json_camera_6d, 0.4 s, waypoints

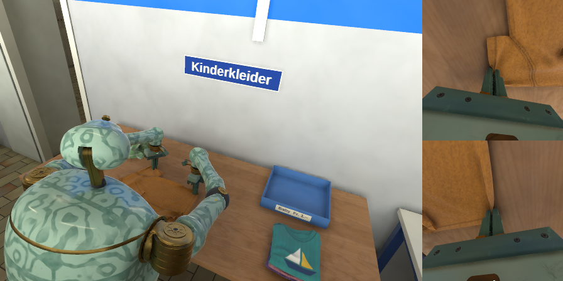R -81 261 1222, -11 90 42, 40 -34 85, 3. L -325 153 1376, -14 88 45, -79 17 -59, 3. Base. Camera 1665, 6 -86 -51
{"right": {"position": [-0.081, 0.261, 1.222], "rotation": [-0.908, -0.263, 0.326, 0.404, -0.344, 0.847], "gripper": 0.003}, "left": {"position": [-0.325, 0.153, 1.376], "rotation": [0.598, 0.440, -0.670, -0.789, 0.172, -0.590], "gripper": 0.003}, "base": [0.000, 0.000, 0.000]}

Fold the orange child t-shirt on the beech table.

{"right": {"position": [-0.080, 0.259, 1.220], "rotation": [-0.908, -0.264, 0.325, 0.404, -0.350, 0.845], "gripper": 0.002}, "left": {"position": [-0.325, 0.144, 1.369], "rotation": [0.628, 0.438, -0.644, -0.766, 0.203, -0.609], "gripper": 0.003}, "base": [0.000, 0.000, 0.000]}
